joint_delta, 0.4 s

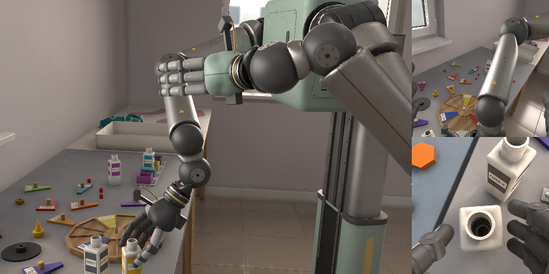R joints 72 -10 -119 81 -55 -50 -101, 500 134 89, 60 10 -80, 17 -99 0, 55, tips 0 -37 145, 23 36 147, 0 36 147, -23 36 146. L joints -16 47 47 136 -69 38 158, 379 226 507, 33 -93 -16, -94 -34 4, 126, tips 0 76 145, 23 -74 147, 0 -74 147, -23 -74 147. Torso joints 889. Base. Camera 526 1053 585, -19 -95 -23, -98 19 4

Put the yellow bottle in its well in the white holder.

R487507505489520493470501t500499500i500500500m500500500r500500500 L500500499500500500499500 B500500500
